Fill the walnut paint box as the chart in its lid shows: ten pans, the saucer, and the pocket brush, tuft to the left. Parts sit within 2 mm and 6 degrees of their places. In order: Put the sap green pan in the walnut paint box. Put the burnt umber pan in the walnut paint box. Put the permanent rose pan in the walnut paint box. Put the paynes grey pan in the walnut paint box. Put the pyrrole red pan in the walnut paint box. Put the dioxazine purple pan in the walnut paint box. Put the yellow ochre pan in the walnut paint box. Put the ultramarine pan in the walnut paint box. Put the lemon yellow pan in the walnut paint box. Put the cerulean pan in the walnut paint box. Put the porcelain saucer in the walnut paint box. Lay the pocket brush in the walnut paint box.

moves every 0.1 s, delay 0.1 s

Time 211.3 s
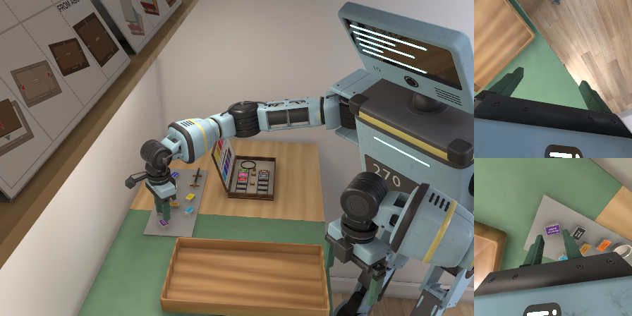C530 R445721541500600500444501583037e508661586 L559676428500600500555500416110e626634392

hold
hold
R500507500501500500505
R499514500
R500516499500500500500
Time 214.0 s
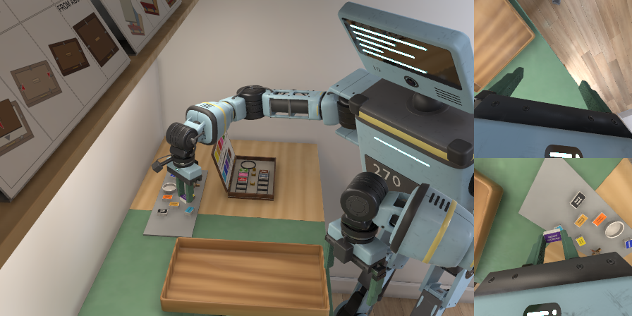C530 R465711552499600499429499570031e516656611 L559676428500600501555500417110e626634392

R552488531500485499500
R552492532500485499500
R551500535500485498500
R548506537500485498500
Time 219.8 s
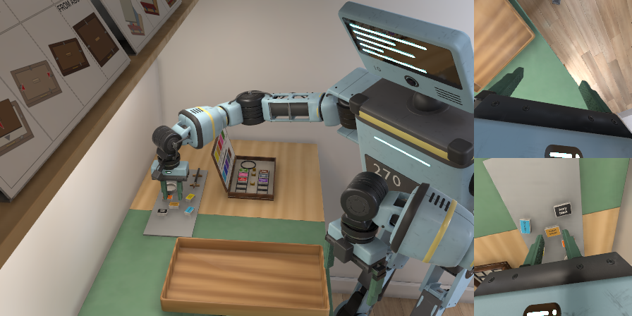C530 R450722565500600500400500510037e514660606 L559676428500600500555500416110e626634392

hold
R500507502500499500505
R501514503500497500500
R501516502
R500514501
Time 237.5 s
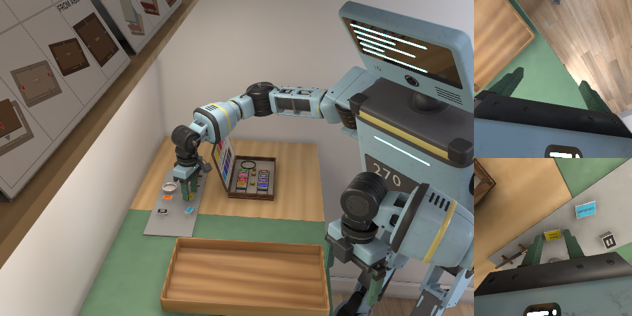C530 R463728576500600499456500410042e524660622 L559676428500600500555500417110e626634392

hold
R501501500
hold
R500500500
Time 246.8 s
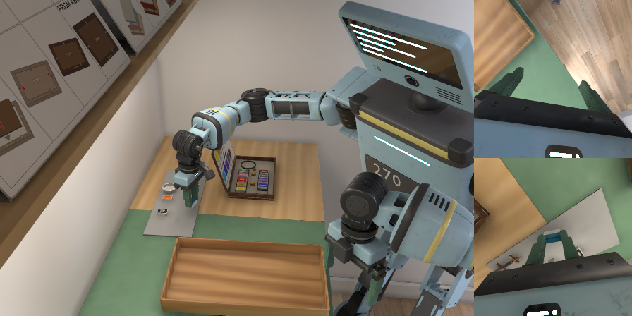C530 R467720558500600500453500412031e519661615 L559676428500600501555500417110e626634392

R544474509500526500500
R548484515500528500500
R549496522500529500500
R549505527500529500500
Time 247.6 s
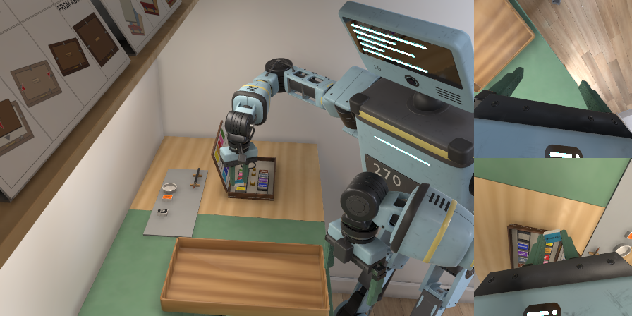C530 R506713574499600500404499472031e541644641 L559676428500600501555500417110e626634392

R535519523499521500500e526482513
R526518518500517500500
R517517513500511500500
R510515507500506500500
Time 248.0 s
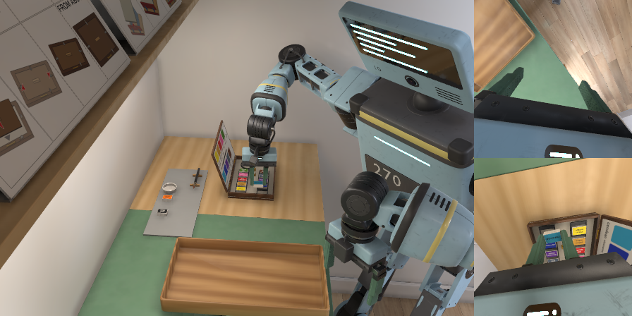C530 R522721583499600500400499505031e553636647 L559676428500600500555500417110e626634392

R504512503
R501509501
R500505500
hold
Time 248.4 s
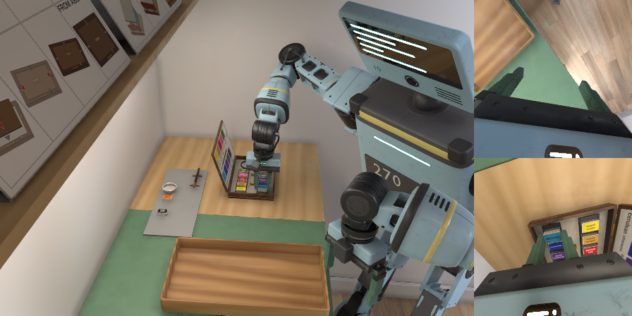C530 R524727585500600500401500511031e553635647 L559676428500600501555500417110e626634392

hold
R499500500
hold
R500500500
hold
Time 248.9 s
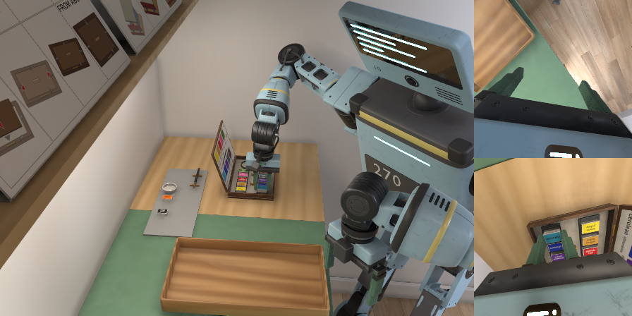C530 R524727585500600500401500511031e552636647 L559676428500600500555500417110e626634392

hold
R501501500
R501502499
R501503499
R500504500
R500505500
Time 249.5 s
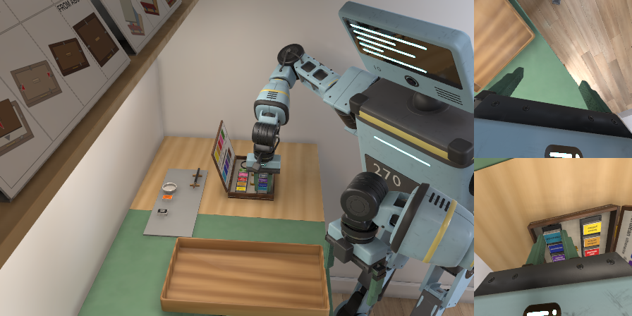C530 R524728585500600500401500511031e552636647 L559676428500600500555500417110e626634392

R500506500
R500505500
R500505500
hold
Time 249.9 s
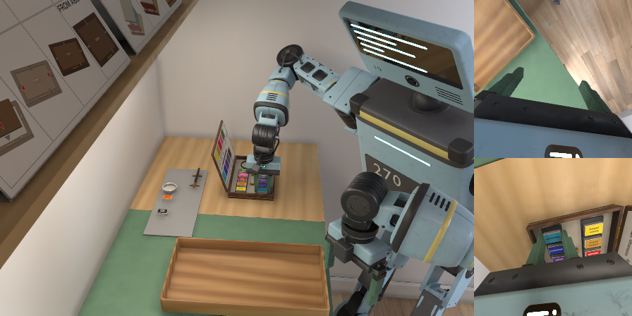C530 R524730585500600500401500511031e551636647 L559676428500600500555500416110e626634392

hold
R500503499500500500510
R500503499500500500506
hold
hold
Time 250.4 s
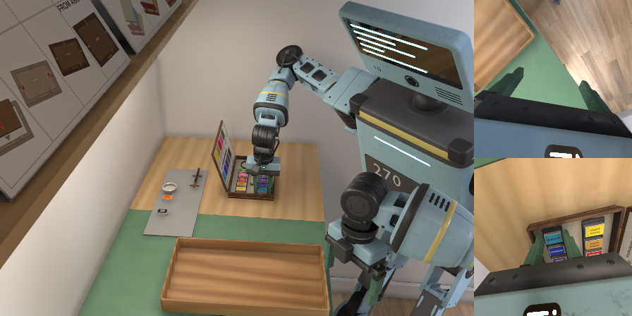C530 R525730585500600500401500511037e551637647 L559676428500600500555500417110e626634392

R499498500
R499493500
R498484500
R496474501
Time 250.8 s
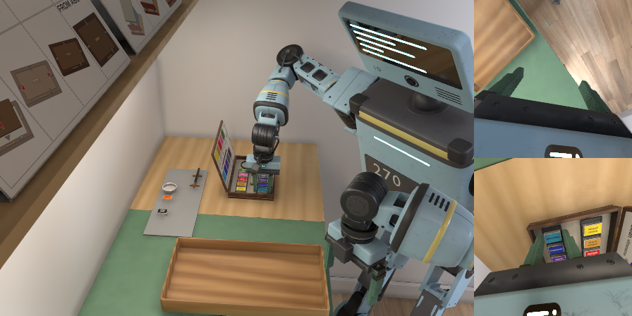C530 R524728585500600500401500511037e551636647 L559676428500600500555500417110e626634392

R489464500
R481456501
R472450501e505501502
R465447502500500499500
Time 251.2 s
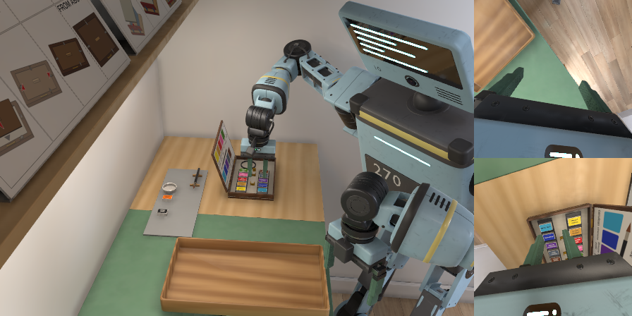C530 R518711586499600500401499511037e556632648 L559676428500600500555500417110e626634392

R458448502
R454451502
R448460502
R441472502
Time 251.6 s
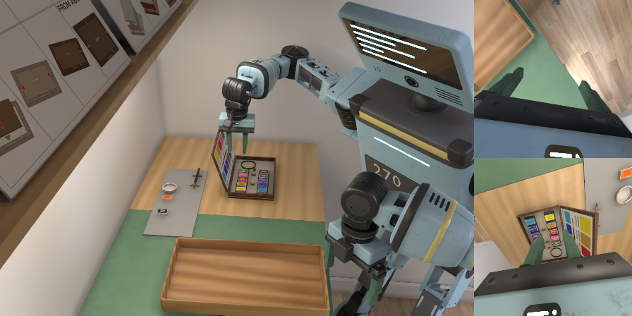C530 R500689587500600500401500510037e551636647 L559676428500600500555500417110e626634392

R437488502
R435505503
R437521503501501500500
R443535502e469520467
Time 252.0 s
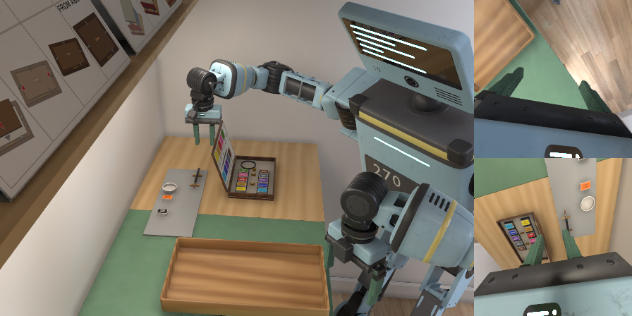C530 R473686589500600499401500510037e535646636 L559676428500600500555500417110e626634392

R449545501
R454550501
R461552501
R470548501
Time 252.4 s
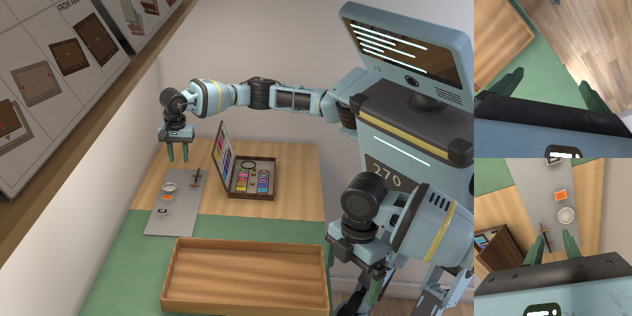C530 R451704589501600500401501511037e523655622 L559676428500600500555500417110e626634392

R480540501
R489532501
R495522501
R498512500
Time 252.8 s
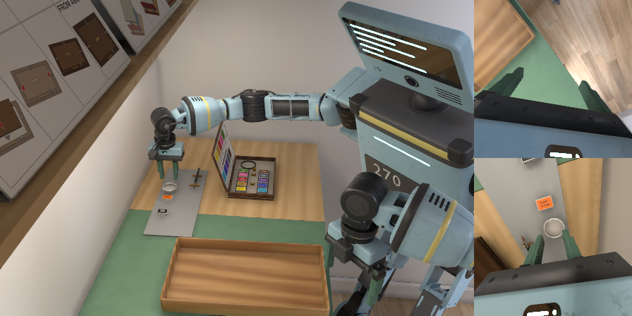C530 R444720589500600500401500511037e518662612 L559676428500600500555500417110e626634392

R499505500
R500503500
hold
hold
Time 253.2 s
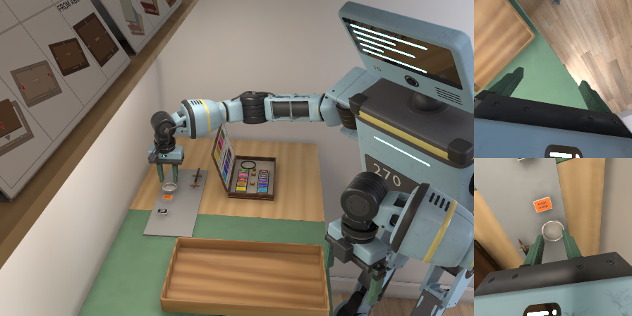C530 R443722589500600500401500511037e517663611 L559676428500600500555500417110e626634392

hold
R500506501500500500525
R500513501
R501515500
R500513500
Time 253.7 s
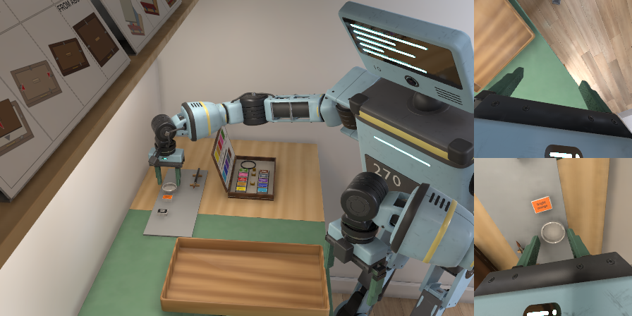C530 R443726590500600500401500511061e518664611 L559676428500600500555500417110e626634392

R500510500
R500507500
hold
hold
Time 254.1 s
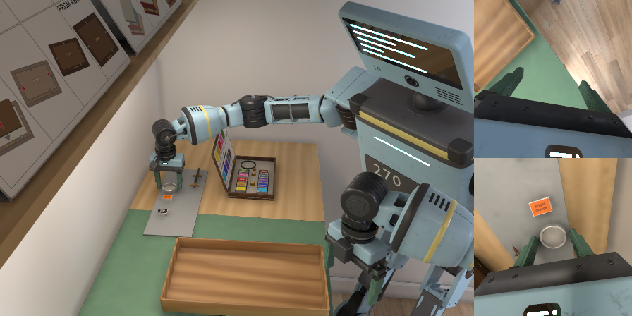C530 R443730589500600500401500511062e518666610 L559676428500600500555500417110e626634392

hold
R500500500500499500460
R500500500500499500460
R500500500500500500460
R500500500500501500460
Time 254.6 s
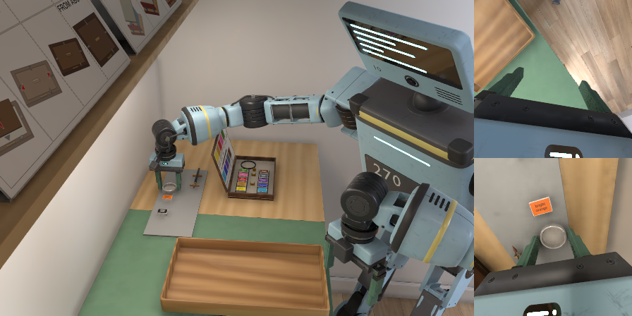C530 R443730589500600500401500510049e518666610 L559676428500600500555500417110e626634392

R500500500500500500490
R500500500500500500490
R500497500500500500490
R500492500
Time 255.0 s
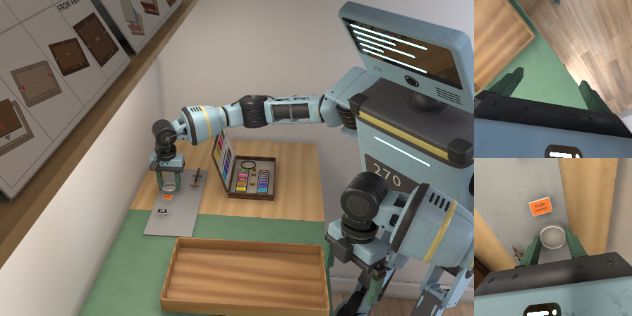C530 R443730589500600500401500511048e518666610 L559676428500600500555500417110e626634392

R501484501
R504476502
R509467506
R515459511
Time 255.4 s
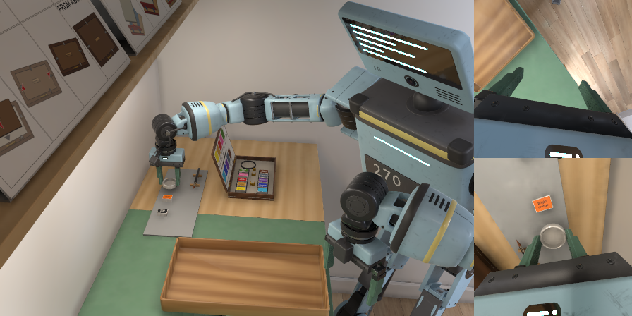C530 R444723590500600500401499511048e518663613 L559676428500600500555500417110e626634392

R522454516499501499500
R529451520
R534451522
R538453524
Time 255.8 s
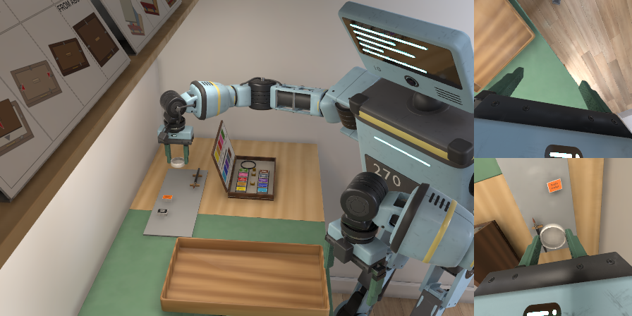C530 R452707595500600500401500511048e525655626 L559676428500600501555500417110e626634392

R542458525
R546464525
R551474526
R556485526e556466531
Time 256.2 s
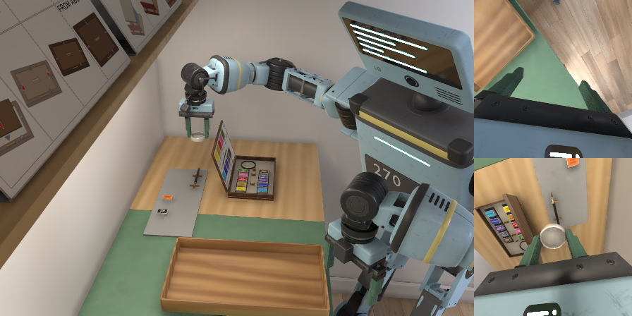C530 R472686607500600500401500511048e541642641 L559676428500600501555500417110e626634392

R558499525500499500500e559471526
R556513525e559476520
R548529525499499499500e553483514
R538543525e539489508
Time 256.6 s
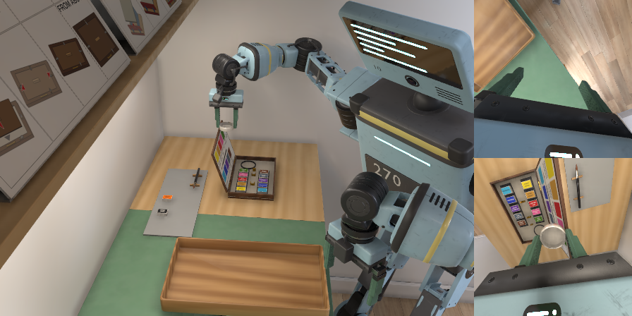C530 R496685617499600501401499510048e566629652 L559676428500600501555500417110e626634392

R529552523e526495504
R522555520e514500502
R516553516e503504501
R510546512e497505501
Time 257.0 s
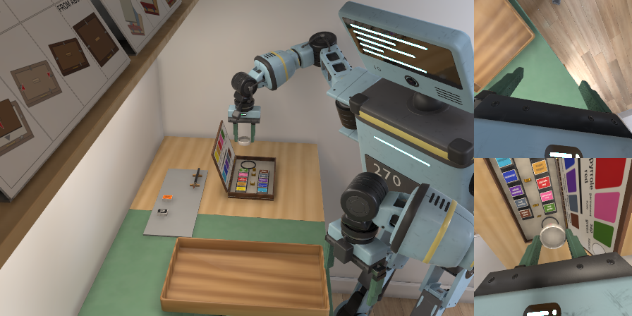C530 R510706627500600500401500510048e578627654 L559677428500600501555500417110e626635392

R506537508e493505500
R504528504e491505499
R502520502e493505500
R501514501
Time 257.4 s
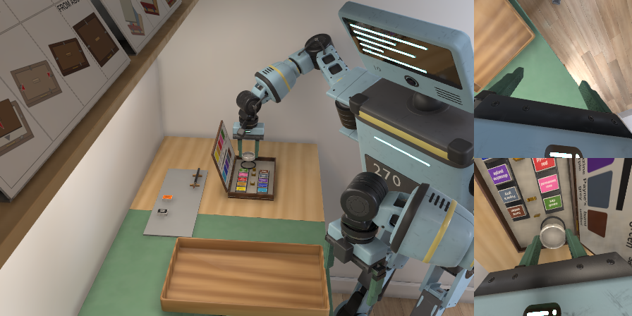C530 R513723630500600500401500510048e575629654 L559676428500600501555500417110e626634392

R500509500
hold
R500501500
hold
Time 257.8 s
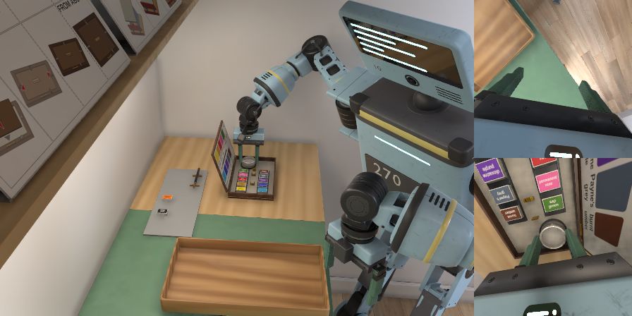C530 R513728631500600500401500510048e574630654 L559676428500600501555500417110e626634392

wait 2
R499501499
R499502499
R499503500
R500503500
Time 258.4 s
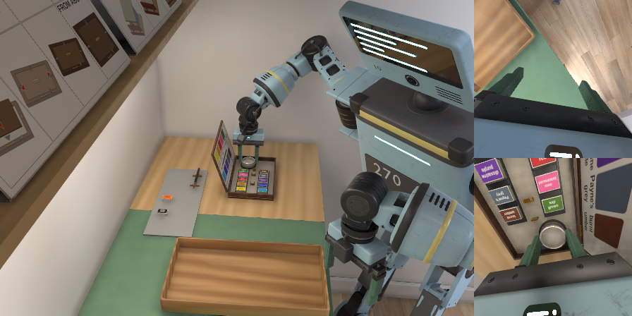C530 R513728630500600500401500510048e573630654 L559676428500600500555500417110e626634392

R500504500
R500505500
R500504500
R500502500
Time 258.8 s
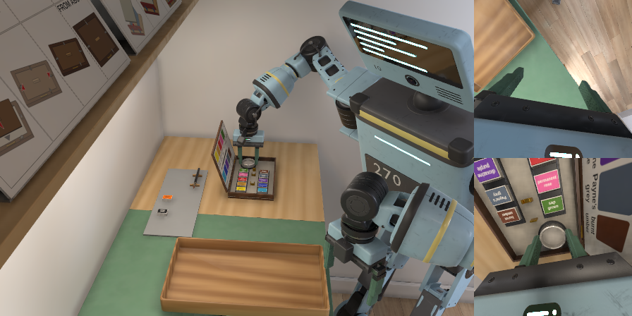C530 R513730630500600500401500510048e572631654 L559676428500600500555500417110e626634392

hold
hold
R500502500500500499510
R500502500500500499509
hold
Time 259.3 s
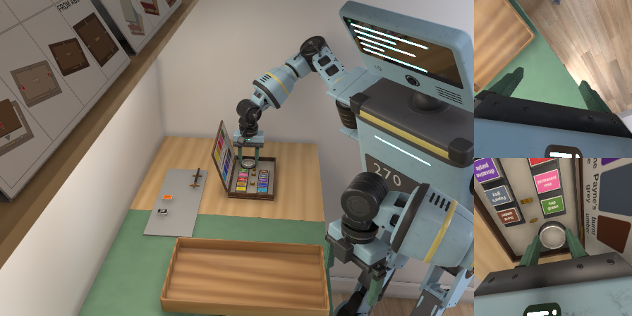C530 R513730630500600500401500510053e572631654 L559676428500600501555500417110e626634392

hold
R500497500
R500492500
R499484500
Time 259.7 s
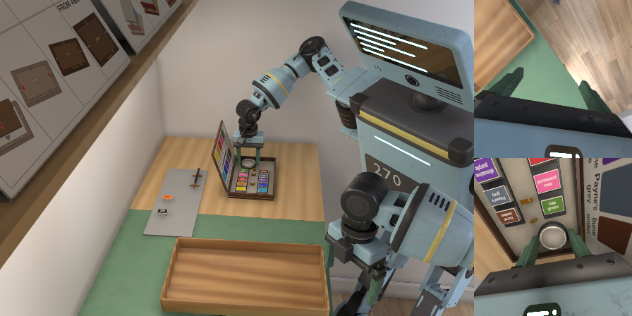C530 R513730630501600500401501510057e572631654 L559676428500600500555500417110e626634392

R499476498
R497467496e513495501
R494457494e513495501
R490449490e508494500
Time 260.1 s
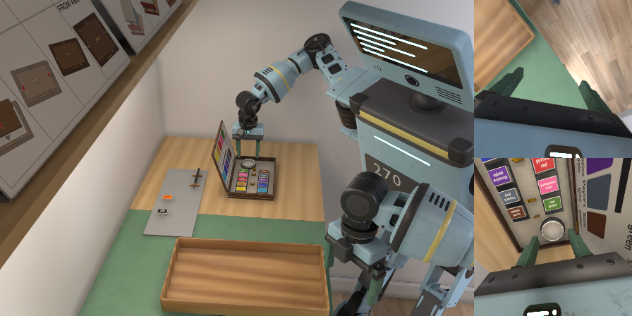C530 R512720630500600500401500510057e576628654 L559676428500600500555500417110e626634392

R486444487e502495500
R480444485e490498498
R473447483e480502497
R462458483e464509493
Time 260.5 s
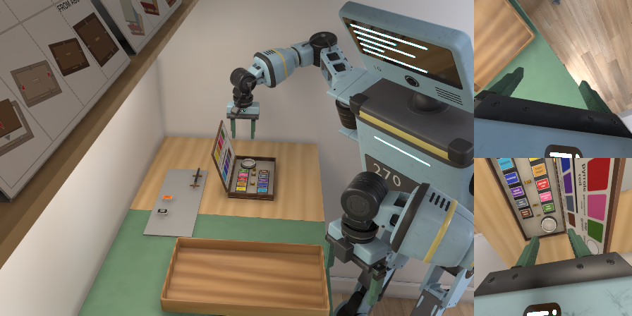C530 R506696625500600500400500510057e577627654 L559676428500600500555500417110e626634392

R450473483500500500500e450516488
R442490483e443523483
R440504483
R446519482
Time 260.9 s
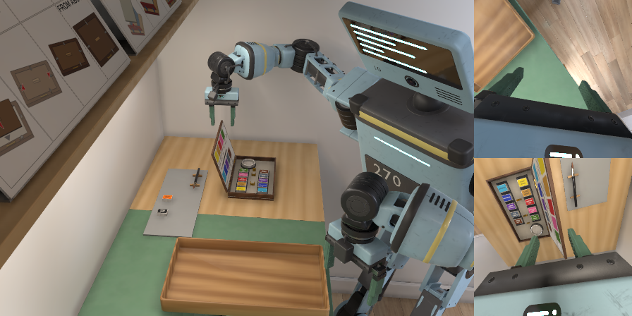C530 R490683619500600500400500510057e557633649 L559676428500600500555500417110e626634392

R458534482500499500500
R471546483
R483555484501498501500
R492556487
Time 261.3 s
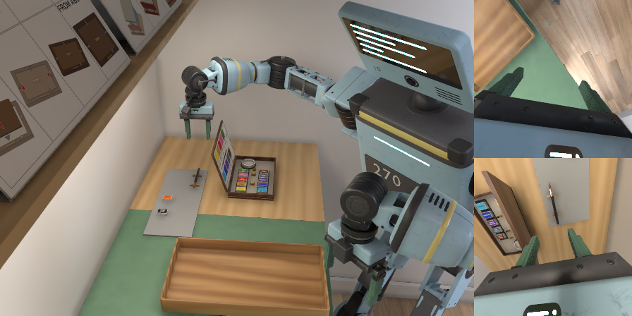C530 R468695611501600499400501509057e539644640 L559676428500600500555500417110e626634392

R497550490
R499540494500499501500
R500529497
R500519499
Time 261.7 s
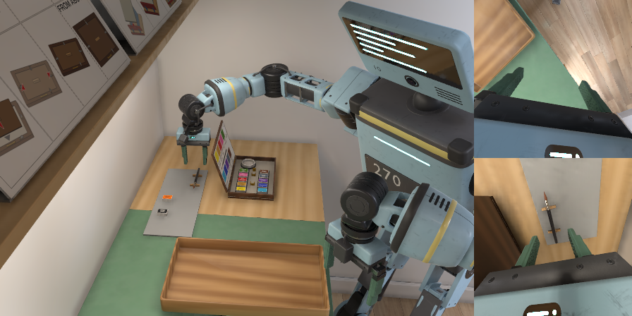C530 R465715606501600500400501507057e535649637 L559676428500600500555500416110e626634392

R500511500
R500505500
hold
hold
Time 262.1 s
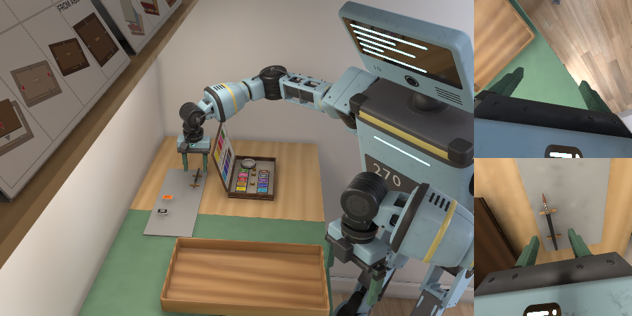C530 R465722606500600500400500507057e535650636 L559676428500600500555500417110e626634392

hold
R501506501500501500464
R502513501500502500500
R502515501
R501514500
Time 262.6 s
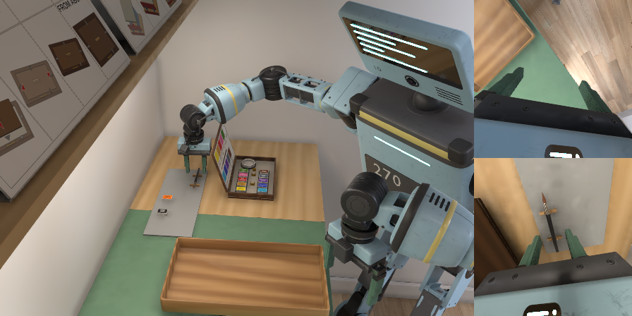C530 R466725606500600500400500508040e535651636 L559676428500600500555500417110e626634392

R500510500
R500506500
hold
hold
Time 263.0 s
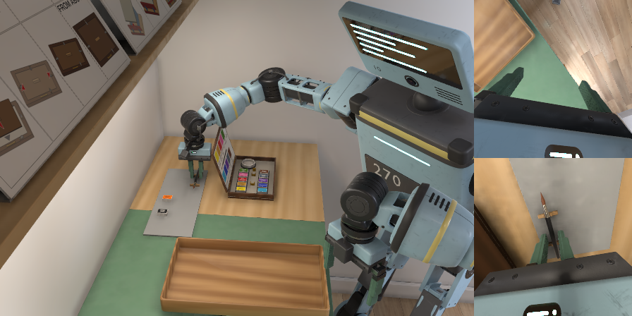C530 R466729606500600500400500509021e534652635 L559676428500600500555500417110e626634392

R500500500
hold
R500500500500500500479
hold
hold
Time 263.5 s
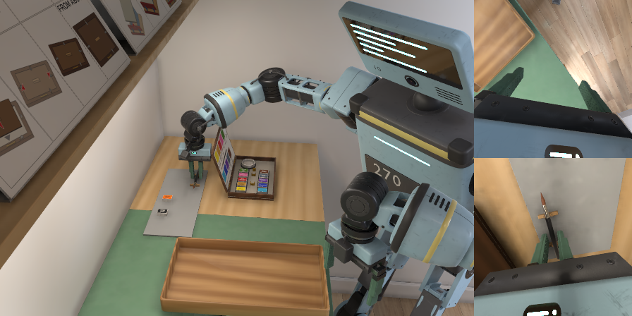C530 R466730606500600500400500509011e534652635 L559676428500600500555500417110e626634392

hold
R500499500
R500495500
R500488500
R499478500
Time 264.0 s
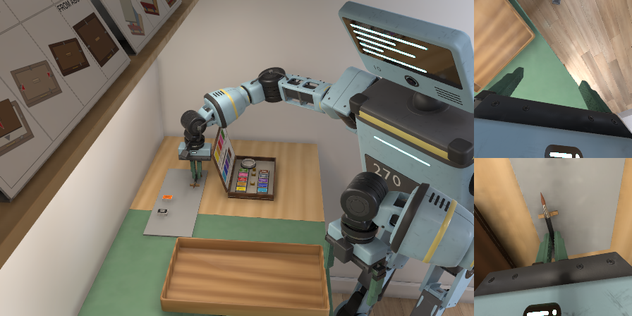C530 R466729606500600500400500509008e534652636 L559676428500600500555500417110e626634392

R499468500
R500456500500501499500
R503446501500502499500
R511439501500502500500
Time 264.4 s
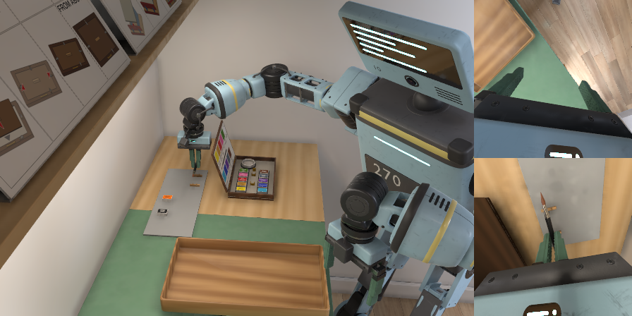C530 R466715606500600500400500509008e536648637 L559676428500600500555500417110e626634392

R521438500
R533445499
R542456498e527481517
R549480497e534483519
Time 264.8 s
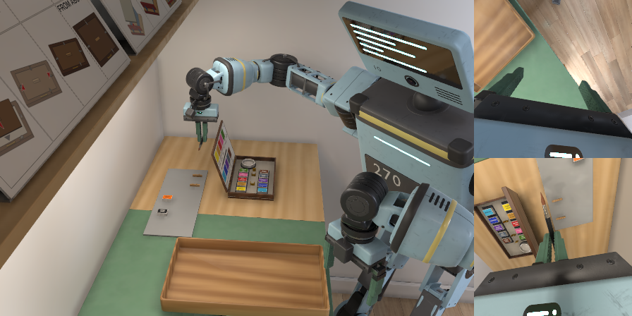C530 R475689607499600500401499511008e543640642 L559676428500600500555500417110e626634392

R553506496
R552529496
R549545495
R544554495
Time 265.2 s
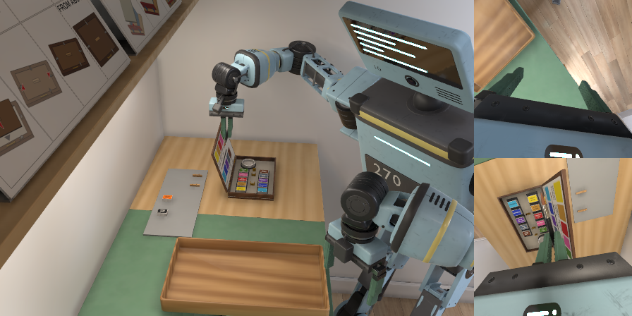C530 R494687605499600501401499510008e559632650 L559676428500600501555500416110e626634392

R537556496
R529552498e504499501
R522545499e498504500
R513535498
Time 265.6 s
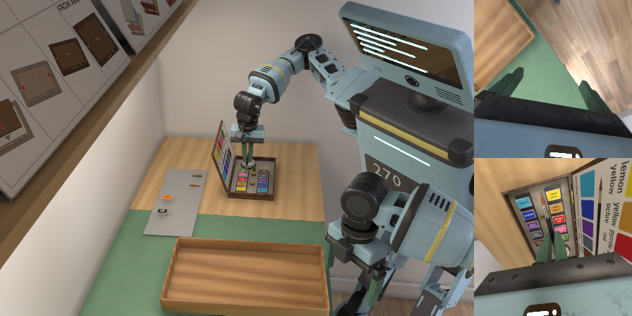C530 R513713603501600500401501511008e565628651 L559676428500600501555500417110e626634392

R507526499
R502518500
R500512500
R500507501
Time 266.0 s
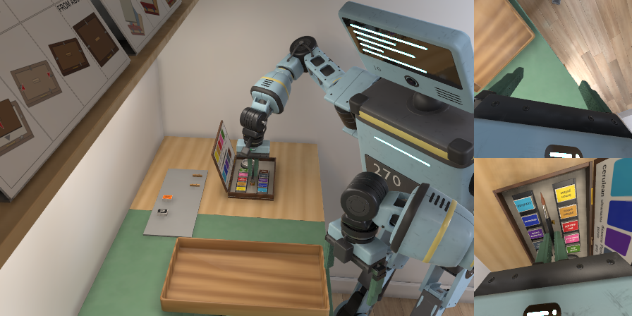C530 R516725602501600500401501511008e562630651 L559676428500600500555500417110e626634392

hold
hold
R500500499
hold
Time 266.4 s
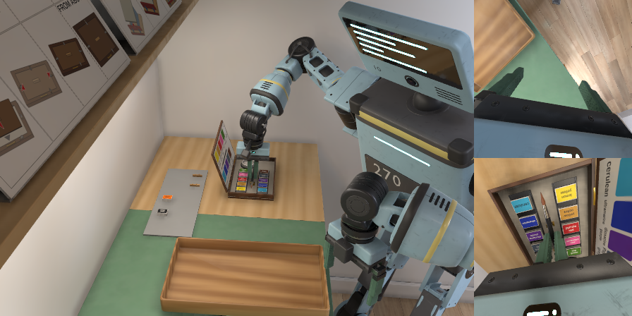C530 R516727602501600500401501511008e561631650 L559676428500600500555500417110e626634392

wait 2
R500501500
R500502499
R500503499
R500504500
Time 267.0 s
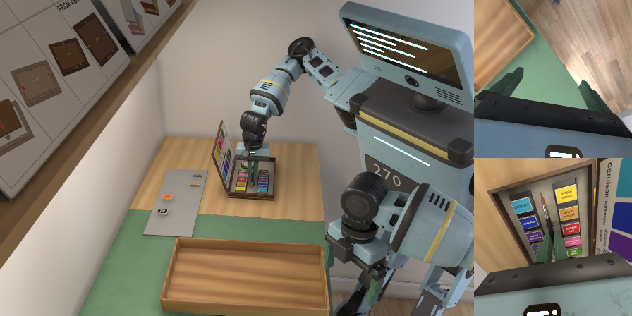C530 R516727602501600500401501511008e561631650 L559676428500600500555500417110e626634392

R500506500
R500507500501500501500
R500506500
R501503500500500500500
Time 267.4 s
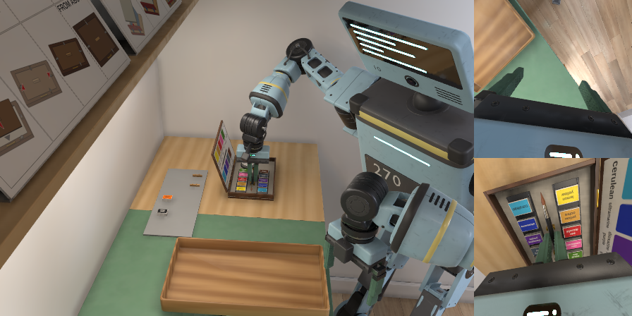C530 R516730602500600500401500511008e559632650 L559676428500600500555500417110e626634392

hold
hold
R500502500500500500510
R500502500500500500507
